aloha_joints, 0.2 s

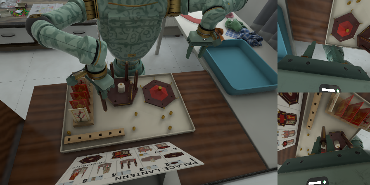R joints 115 34 -89 81 -123 121 59, 589 -201 224, 0 1 -100, -81 -59 0, 17. L joints 139 57 -108 119 149 -113 91, 438 255 249, 0 1 -100, -9 -100 -1, 52. Torso joints 215. Base. Camera 954 -164 721, -57 17 -80, 20 98 7
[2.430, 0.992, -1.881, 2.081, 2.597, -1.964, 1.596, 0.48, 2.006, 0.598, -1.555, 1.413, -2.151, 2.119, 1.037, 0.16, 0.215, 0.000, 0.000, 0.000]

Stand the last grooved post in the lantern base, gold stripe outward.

[2.430, 0.993, -1.881, 2.081, 2.597, -1.964, 1.596, 0.48, 2.018, 0.611, -1.568, 1.580, -2.095, 2.080, 0.775, 0.00, 0.215, 0.000, 0.000, 0.000]
